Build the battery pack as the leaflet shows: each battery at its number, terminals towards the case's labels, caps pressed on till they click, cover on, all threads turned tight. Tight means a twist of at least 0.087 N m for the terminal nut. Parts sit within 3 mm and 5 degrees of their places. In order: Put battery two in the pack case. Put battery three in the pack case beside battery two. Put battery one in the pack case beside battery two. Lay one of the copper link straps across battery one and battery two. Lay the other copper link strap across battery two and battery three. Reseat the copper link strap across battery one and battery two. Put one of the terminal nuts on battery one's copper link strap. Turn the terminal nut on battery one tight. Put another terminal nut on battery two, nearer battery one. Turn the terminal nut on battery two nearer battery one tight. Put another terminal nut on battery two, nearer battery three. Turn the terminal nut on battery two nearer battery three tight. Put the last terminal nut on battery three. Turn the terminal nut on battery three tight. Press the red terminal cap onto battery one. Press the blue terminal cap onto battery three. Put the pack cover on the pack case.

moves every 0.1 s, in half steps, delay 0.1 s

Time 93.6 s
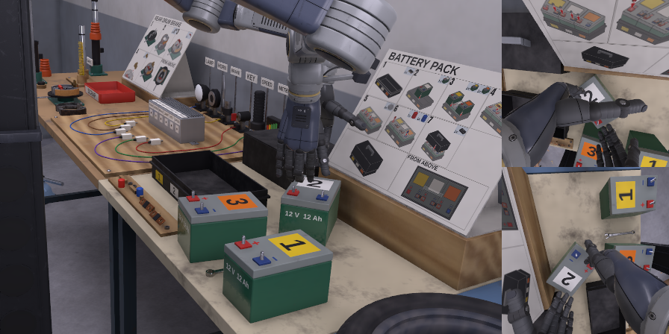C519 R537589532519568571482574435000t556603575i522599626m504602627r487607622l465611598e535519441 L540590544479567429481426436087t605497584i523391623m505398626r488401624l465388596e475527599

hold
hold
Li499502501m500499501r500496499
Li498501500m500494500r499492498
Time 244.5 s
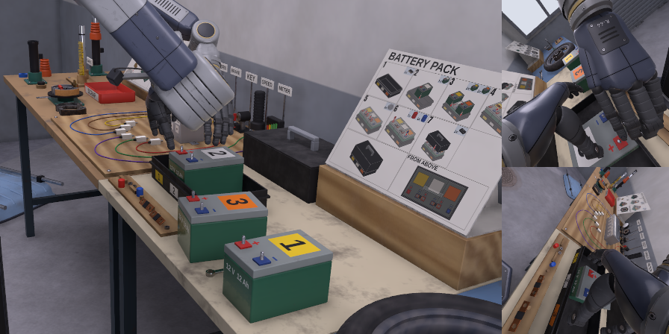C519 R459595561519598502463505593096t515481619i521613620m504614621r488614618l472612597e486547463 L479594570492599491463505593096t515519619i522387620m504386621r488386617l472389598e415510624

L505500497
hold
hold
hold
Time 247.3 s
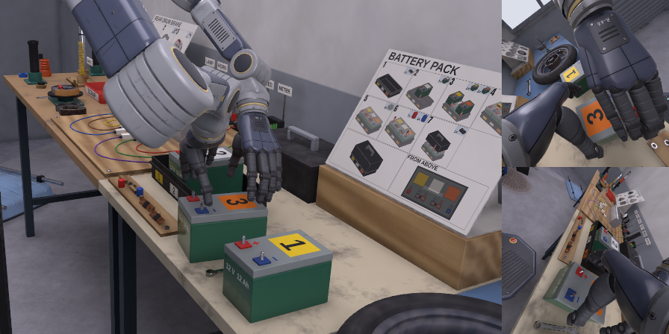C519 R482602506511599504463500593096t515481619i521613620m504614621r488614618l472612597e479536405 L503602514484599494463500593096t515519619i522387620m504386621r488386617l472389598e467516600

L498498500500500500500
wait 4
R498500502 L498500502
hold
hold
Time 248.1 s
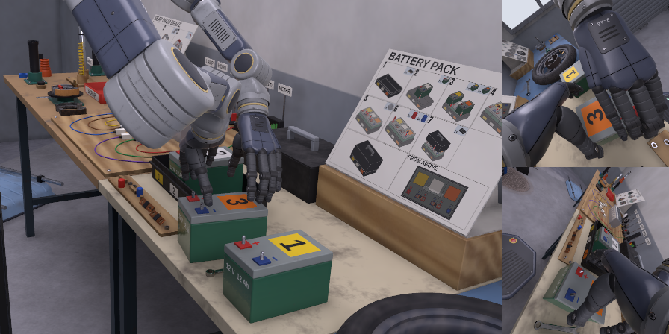C519 R482602506511599504463500593096t515481619i521613620m504614621r488614618l472612597e479536405 L503602514484598494463500593096t515519619i522387620m504386621r488386617l472389598e467516600

hold
R496518499 L496516499
R494536499 L494534499
R494544501 L494544499
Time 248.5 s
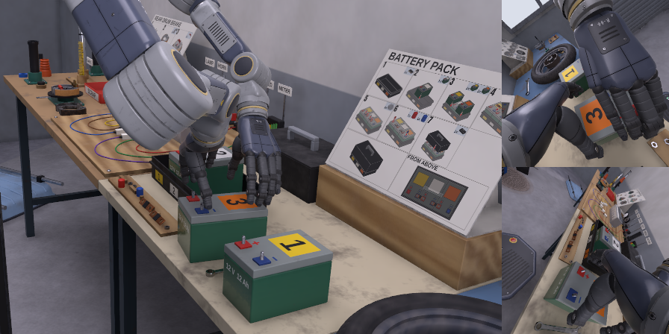C519 R482604506511599504463500593096t515481619i521613620m504614621r488614618l472612597e479536405 L502605514484598494463500593096t515519619i522387620m504386621r488386617l472389598e466517600

R496546501 L496546499
R496540499 L498542500e494530485
R498530500 L498532500
R498516500 L498516500
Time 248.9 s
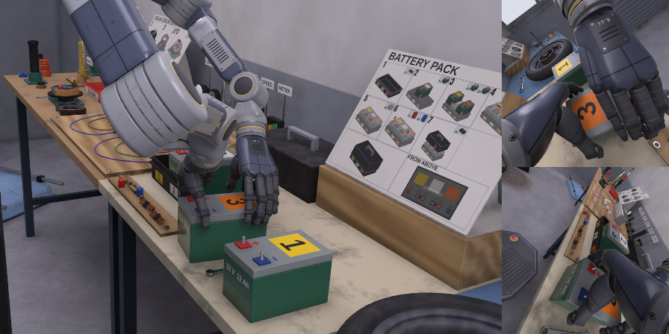C519 R482614506511599504464500593096t515481619i521613620m504614621r488614618l472612597e478539407 L502614514484598494463500593096t515519619i522387620m504386621r488386617l472389598e464525597

hold
R498500500
hold
Rt500503502i500497502m500496502r500495503l500491506 Lt501497502i500505502m500504502r500504502l500509506
Rt500504503m500495503 Lt501496503i500505503m500505503r500505503
Ri500496503m500495503r500495503l500492505
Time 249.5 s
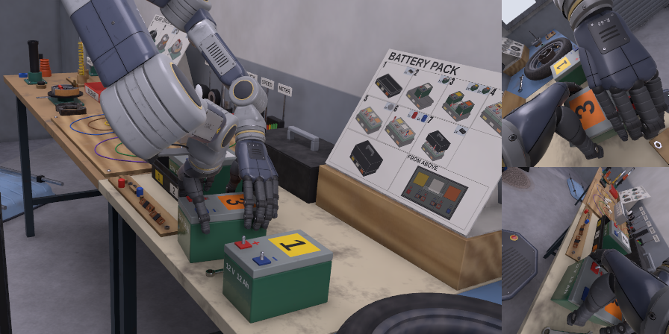C519 R482615506511599504463500593096t515481619i521612620m504613622r488613618l472610598e477540408 L502616514484598494463500593096t515519619i522387620m504387621r488386618l471390599e464526596

Rt500505503i500495503m500495503r500494502 Lt500496503m500504503r500504502l501503502
Ri500499500m500495501r500494501 Lt500496502i499499499m500505502r500505502l501503502
R498500500500500500500t501501500m500495501 Lt500500499m500505501l501503502
Rm500495500r500495500l500504498 Lm500505500r500504501l500504502
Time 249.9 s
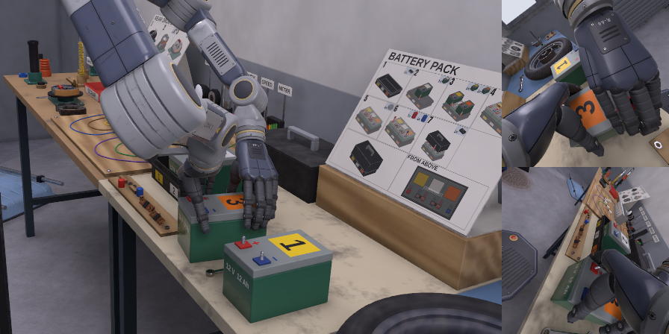C519 R482615506511599505463500593096t514483621i521613621m504606625r488605621l472602603e477540408 L502615514484598494463500593096t515518621i522389622m504393625r488392621l472399604e464526596

Rm500495500r500495500 Lm500505500r500501500
Rt500501500m500495500r500495500 Lm500501500
Rm500495500r500495500 Lt500486504i500508503m500504501r500502500l500496498
Rm500499500r500499500 Lt500469505i500516504m500509501r500504501
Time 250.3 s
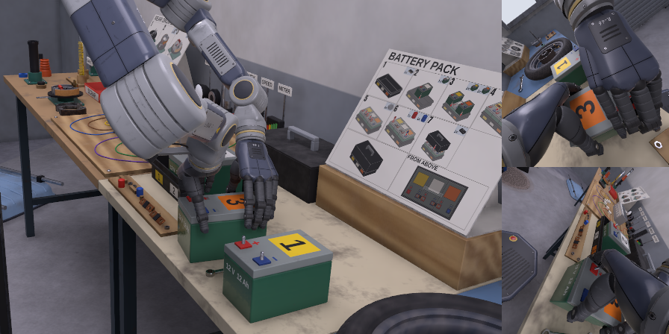C519 R481615506511599505464499593096t515484621i521611622m504600625r488600621l472606601e477540408 L502615514484599494463500593096t515516621i521388621m504397625r488395622l472403606e464526596

Rt500516504i500488504m500496500r500498501l500498501 Lt501457503i500522505m500513501r500506501
Rt501533505i500480506m500492500r500496501 Lm500513501r500507501
Rt502545503i500474506m500488500r500494501l500498501 Lm500514501r500508502
Ri500474506m500488500l500501500 Lm500515501
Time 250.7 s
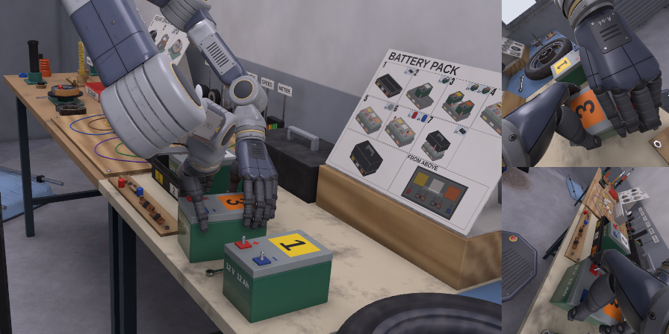C519 R481615506511599505464499593096t515487622i521608623m504598625r488599622l472604602e477540408 L502615514484598494463500593095t515505624i521394622m504397625r488396621l471399604e464526596

Rt501540502r500493501 L498500498500500500500
Rm500487500
Rl500498501
Ri499474506l500497501
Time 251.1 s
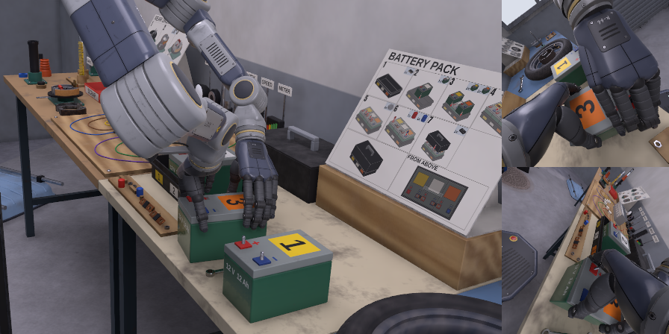C519 R481615506511599505463500593096t515489623i521609623m504599625r488599622l472604602e478540408 L502615514484598493464501593095t516506624i521394622m504397625r488396622l472399604e463527597

hold
R500500498r500493501l499497502 L499496496
R500496498 L499492496
R498494498r500493501l499497501 L499488496
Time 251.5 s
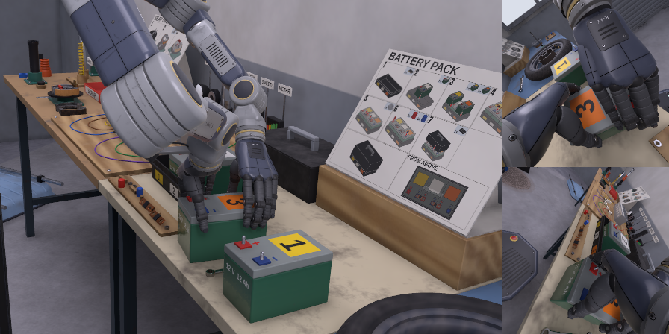C519 R482614506511599505463500593096t516488623i521610623m504599625r488600622l473599605e478540408 L502615515484598493464501593096t516506624i521393622m504396626r488395622l471399604e463527597

R498490498l500498501 L499484496
R498486498l501500500 L499482496
R498484498r500493501l500505497 L499480496t501464500m500514500r500506501
R498482500t499540502l500499501 L499478496
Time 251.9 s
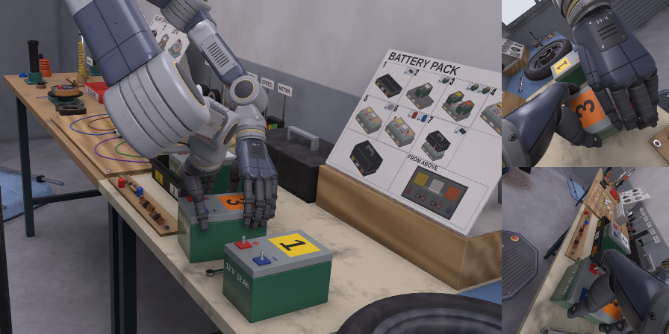C519 R482614506511599504463500593096t516489623i521610622m504600625r488600622l473599605e478539407 L502615515484598493464501593096t516506624i521393622m504396626r487395622l471399604e463526597

R498484502 L498478498
hold
hold
hold
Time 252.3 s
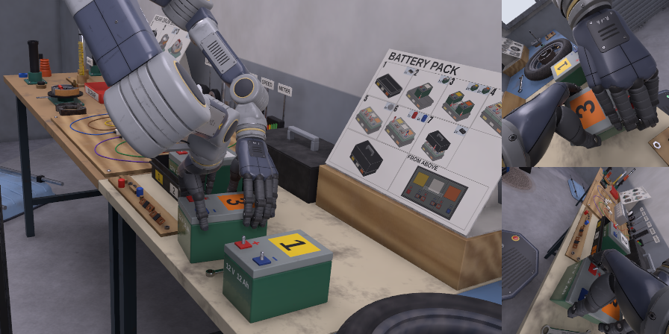C519 R482613505511599504463501593096t516489623i521609623m504600625r488600622l473598605e478539407 L502614514483598494464500593094t515504624i520394622m503396626r487395621l471399604e464525597

R498486502 L498482500
L498480500
R497484504t498539501m500485500
R497484504 L498482500
L498482500
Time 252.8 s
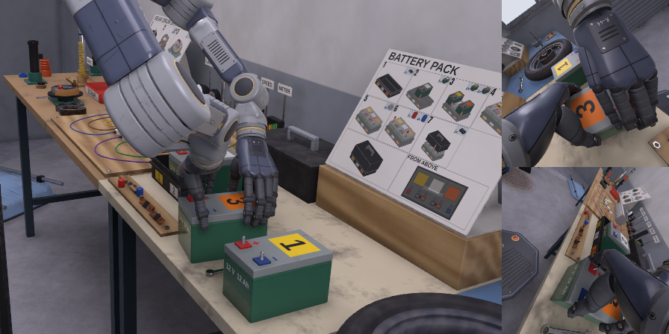C519 R482613505511599504463501593096t516490623i521609623m504600626r488600622l473599605e478539407 L502614514483598494464500593094t515503624i520394622m503396625r487395621l471398604e464525597

R497482504 L498480500
hold
R496484501t500541501m500487500r500495501l499500500 L498468500
hold
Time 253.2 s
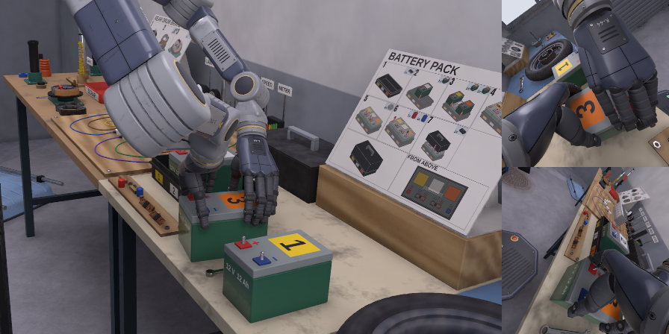C519 R482613506511599504463500593096t516490623i521609623m504600626r488600622l473599605e478539407 L502613514483598494464500593095t515504624i521394622m503396625r487395621l471398604e464524597

R496486501 L498480500
Rr500496500l500505497
hold
hold
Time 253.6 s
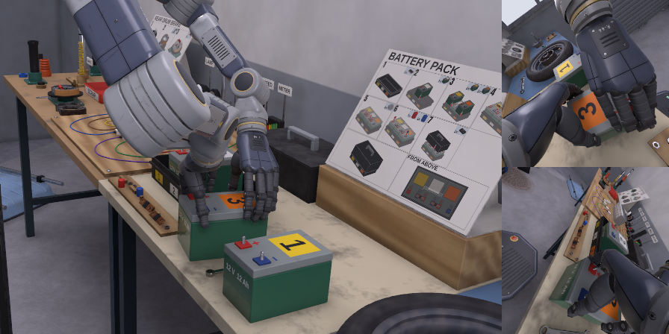C519 R482612506511599504463500593096t517490623i521609623m504600626r488600622l472599605e478539407 L502611514483598494464500593093t515504624i521396623m503396625r487396621l471398604e465523598

Rr500495501l500503498 L498484500
R494484499 L498482500
R494480499 L498478500
R496480501 L498478500
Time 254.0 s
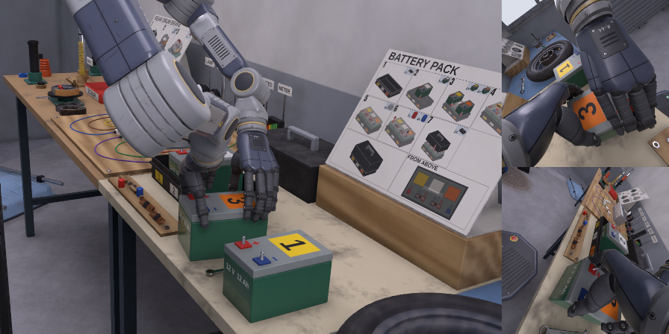C519 R482612506511599505463500593096t517490623i521608623m504600626r488600622l472604602e478539407 L502611514483598494464500593093t514504624i521396623m504396625r487396621l471398604e465523598

R496480501 L498478500
R496482501 L498478500e504494499
R494472499 L498478500e504494499
R494472499 Le506492499
